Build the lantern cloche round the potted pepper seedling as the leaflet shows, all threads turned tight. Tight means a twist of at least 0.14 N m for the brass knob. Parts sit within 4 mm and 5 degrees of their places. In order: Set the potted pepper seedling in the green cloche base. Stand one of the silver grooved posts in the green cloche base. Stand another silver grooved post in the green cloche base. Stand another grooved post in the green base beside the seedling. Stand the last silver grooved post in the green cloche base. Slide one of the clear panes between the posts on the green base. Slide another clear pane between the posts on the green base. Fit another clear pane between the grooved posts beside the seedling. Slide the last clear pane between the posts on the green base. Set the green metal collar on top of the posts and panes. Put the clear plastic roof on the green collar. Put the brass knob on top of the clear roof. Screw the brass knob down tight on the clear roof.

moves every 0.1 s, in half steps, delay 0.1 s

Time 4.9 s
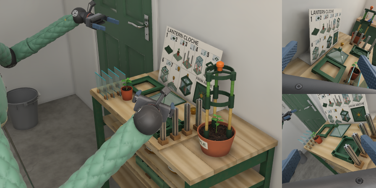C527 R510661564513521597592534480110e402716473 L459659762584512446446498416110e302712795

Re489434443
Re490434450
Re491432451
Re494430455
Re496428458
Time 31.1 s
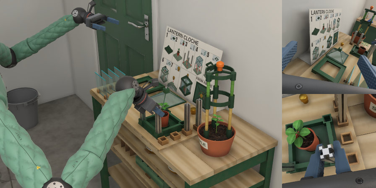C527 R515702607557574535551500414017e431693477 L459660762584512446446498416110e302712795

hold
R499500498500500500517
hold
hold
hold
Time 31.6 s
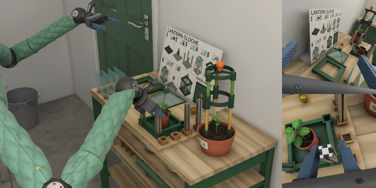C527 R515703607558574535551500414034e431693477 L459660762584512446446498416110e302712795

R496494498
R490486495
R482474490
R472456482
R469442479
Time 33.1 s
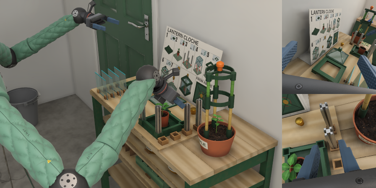C527 R537693607557575535552500414034e441692487 L459660762584512446446498416110e302712795

R511508503
hold
hold
hold
R507508503
R515518510
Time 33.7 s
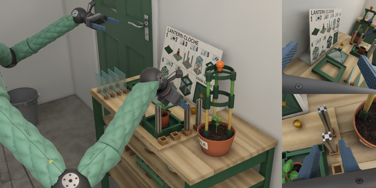C527 R539695608557574535552500414034e441693488 L459660762584512446446498416110e302712795

R523530514
R527534517
R524532513
R517520508
R508508502
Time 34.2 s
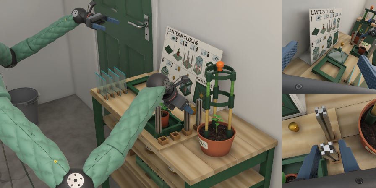C527 R545703611557574535552500414034e443697493 L459660762584512446446498416110e302712795

hold
hold
R497498499500500500466
hold
hold
hold
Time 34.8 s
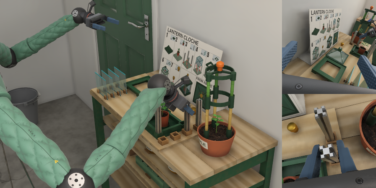C527 R545704612557574534552500414018e443697494 L459660762584512446446498416110e302712795

hold
hold
R499488498
R499474498
R497458502
R494448509
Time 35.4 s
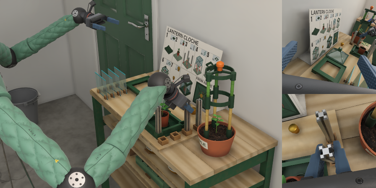C527 R545700612557574535552500414017e444696494 L459660762584512446446498416110e302712795

R485448525
R472460550
R460472573
R454482586e534512564
R449488594
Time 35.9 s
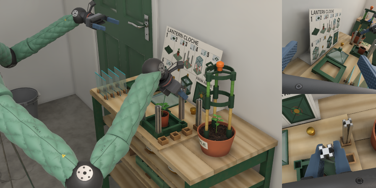C527 R538691626557574534551500414017e451696504 L459660763584512446446498416110e302712795

R449492597
R452500590
R456508578
R468518555
R481524530
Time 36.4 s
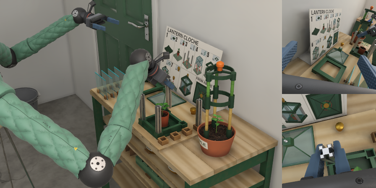C527 R527693648557574534551500414017e456701520 L459660763584512446446497416110e302712795

R492518510
R497508499
hold
hold
R498506497
R498516497
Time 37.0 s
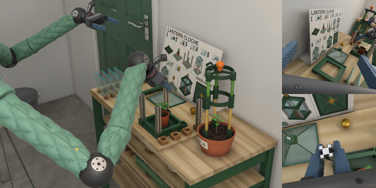C527 R526695649557574534552500414017e456703520 L459660763584512446446498416110e302712795

R500522496
R500522496
R498520497
R499516498
R499508498
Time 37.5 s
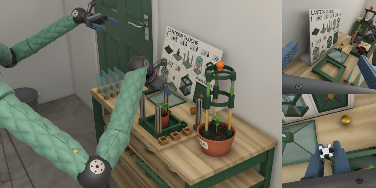C527 R526702649557574535552500414017e454705519 L459660763584512446446498416110e302712795

hold
hold
R498498497500500500517
hold
hold
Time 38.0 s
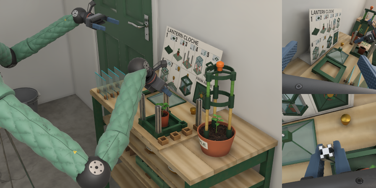C527 R526702649557574534552500414030e453706519 L459660763584512446446498416110e302712795

R499498498
R494490494
R485480490
R472462482
R457448475
